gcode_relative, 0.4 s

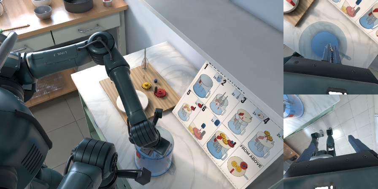R 292 -197 1142, 0 0 -100, 0 -100 0, 110. L 487 5 983, 33 28 -90, 64 -77 0, 7. Base. Camera 315 -424 1746, 17 65 -74, 97 -25 0

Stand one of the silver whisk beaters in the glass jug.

T2 G91 G1 X0.2 Y-0.5 Z-5.1 A0.0 B0.0 C0.0 S0.0
